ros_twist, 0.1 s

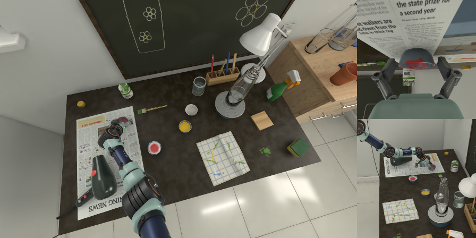R 603 251 17, 63 -1 -78, 1 100 0, 95. Base. Camera 254 -13 784, 35 -8 -93, -23 -97 0

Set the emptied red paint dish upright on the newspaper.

twist: {linear: {x: 0.000, y: 0.000, z: 0.000}, angular: {x: 0.00, y: 0.00, z: 0.00}}
gripper: {position: 0.096}
cmd_vel: {linear: {x: 0.000, y: 0.000}, angular: {z: 0.00}}
